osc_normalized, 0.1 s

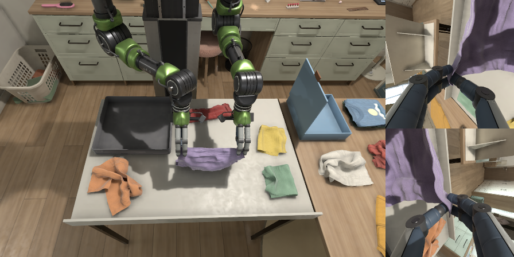R 471 31 186, 81 -1 -59, 59 0 81, 0, tips 0 -4 146, 12 4 148, -12 4 147. L 471 242 186, 81 -1 -59, -59 0 -81, 0, tips 0 5 146, 12 -3 148, -12 -3 147. Base. Camera 828 35 868, -55 5 -83, 4 100 3

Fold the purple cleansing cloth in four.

[0.052, -0.002, -0.038, 0.001, 0.017, 0.000, 1.00, 0.000, 0.000, 0.000, 0.000, 0.000, 0.000, 0.000, 0.000, 0.000, 0.051, -0.002, -0.036, 0.000, 0.017, 0.000, 1.00, 0.000, 0.000, 0.000, 0.000, 0.000, 0.000, 0.000, 0.000, 0.000, 0.000, 0.000, 0.000]
